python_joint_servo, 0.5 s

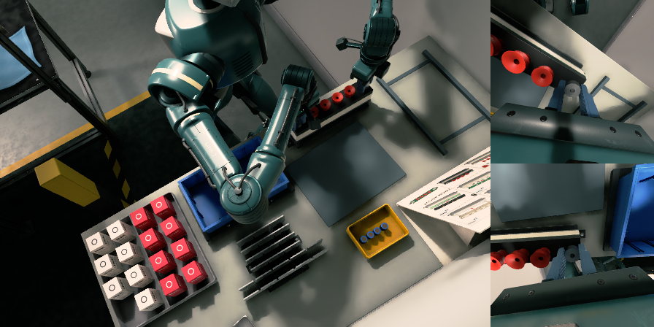R joints 97 37 -90 133 98 -89 121, 296 -99 108, 0 0 -100, -43 -90 0, 25. L joints 91 30 -84 105 92 -96 -120, 425 84 110, 1 0 -100, 27 96 0, 27. Torso joints 358. Base. Camera 479 -546 1028, -26 28 -92, 89 43 -13
right.servo_j([1.699, 0.649, -1.565, 2.319, 1.705, -1.559, 2.116])
right.gripper.move(0.025)
left.servo_j([1.582, 0.525, -1.472, 1.835, 1.601, -1.669, -2.101])
left.gripper.move(0.027)
torso.move(0.358)
base.move(0.000, 0.000, 0.000)

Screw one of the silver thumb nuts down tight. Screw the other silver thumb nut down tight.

right.servo_j([1.711, 0.648, -1.580, 2.313, 1.715, -1.550, 2.715])
right.gripper.move(0.036)
left.servo_j([1.580, 0.523, -1.470, 1.837, 1.600, -1.670, -2.710])
left.gripper.move(0.038)
